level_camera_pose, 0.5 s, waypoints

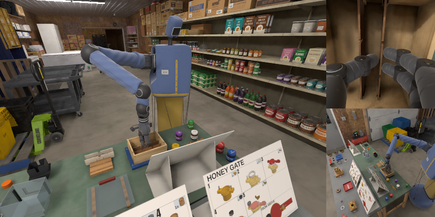R -127 632 769, -1 100 3, -43 -3 90, 6, tips 0 -15 176, 15 14 178, -15 13 177. Base. Camera 1485, -1 44 90, 100 2 0
R468658442499600503457497590006t500500500i500500500m500500500 B500500500

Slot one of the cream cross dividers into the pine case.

R464640442498600503457496590007t500499500i500501501m500501501
